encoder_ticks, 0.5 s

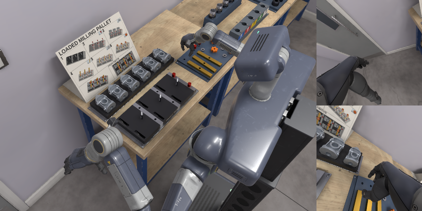R joints 79 59 -75 95 43 -72 27, 504 -433 91, 0 0 -100, 95 -32 0, 25, tips 15 19 124, 15 74 125, 7 43 74, -10 40 65, -22 40 57. L joints 87 87 -60 107 72 -97 31, 403 438 271, -13 7 -99, -93 -35 10, 96, tips 15 12 123, 21 -106 124, 4 -106 125, -13 -107 122, -28 -104 102. Torso joints 615. Base. Camera -4 662 1215, 31 -50 -81, -83 -56 3
2952,2719,1189,3126,2537,1233,2351,25,15,19,124,15,74,125,7,43,74,-10,40,65,-22,40,57,3036,3034,1364,3263,2863,940,2397,96,15,12,123,21,-106,124,4,-106,125,-13,-107,122,-28,-104,102,615,0,0,2048

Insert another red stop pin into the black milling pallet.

2946,2754,1240,2925,2559,1308,2296,25,15,19,124,16,75,126,7,43,74,-10,40,66,-21,39,60,3037,3033,1363,3263,2863,940,2397,96,15,12,123,21,-106,124,4,-106,125,-13,-107,122,-28,-104,102,616,0,0,2048
